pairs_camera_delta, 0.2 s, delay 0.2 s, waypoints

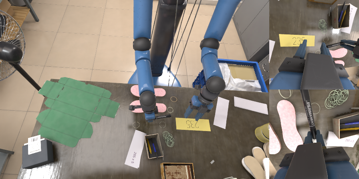R 88 166 940, 13 55 83, 11 82 -56, 18. L 301 142 864, -25 73 63, -96 -25 -10, 50. Base. Camera 973, 5 -47 -88

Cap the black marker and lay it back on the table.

R: position x=-26 y=+17 z=+49 rotation rx=+5.5 ry=-8.2 rz=+5.7 grip=-18 | L: position x=-1 y=+20 z=+12 rotation rx=-2.3 ry=+12.3 rz=-4.8 | base forward=+0 left=+1 turn_left=+0.0
